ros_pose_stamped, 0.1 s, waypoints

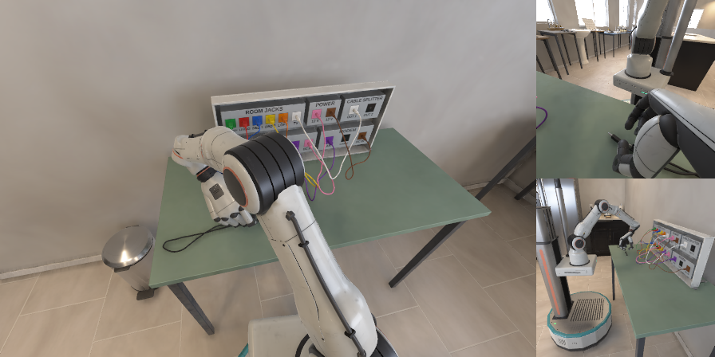R 485 159 43, 12 -49 -86, -97 -25 1, 12, tips 25 42 154, 25 90 157, 9 61 105, -14 57 93, -30 56 85. Base. Camera 23 150 660, 71 -7 -70, -10 -100 0
pose: {position: {x: 0.4845, y: 0.1587, z: 0.0435}, orientation: {x: 0.764, y: -0.591, z: 0.204, w: 0.162}}
gripper: {position: 0.0121}
thumb: {thumb_x: 0.0246, thumb_y: 0.0424, thumb_z: 0.1542}
index: {index_x: 0.0250, index_y: 0.0902, index_z: 0.1566}
middle: {middle_x: 0.0092, middle_y: 0.0613, middle_z: 0.1051}
ring: {ring_x: -0.0139, ring_y: 0.0568, ring_z: 0.0934}
little: {little_x: -0.0305, little_y: 0.0558, little_z: 0.0848}
base: {forward: 0.0000, left: 0.0000, turn_left: 0.000}

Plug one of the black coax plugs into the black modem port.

pose: {position: {x: 0.4826, y: 0.1478, z: 0.0393}, orientation: {x: 0.770, y: -0.583, z: 0.204, w: 0.158}}
gripper: {position: 0.0119}
index: {index_x: 0.0249, index_y: 0.0893, index_z: 0.1564}
middle: {middle_x: 0.0092, middle_y: 0.0614, middle_z: 0.1053}
ring: {ring_x: -0.0139, ring_y: 0.0568, ring_z: 0.0931}
little: {little_x: -0.0302, little_y: 0.0558, little_z: 0.0850}
base: {forward: 0.0004, left: 0.0004, turn_left: 0.000}
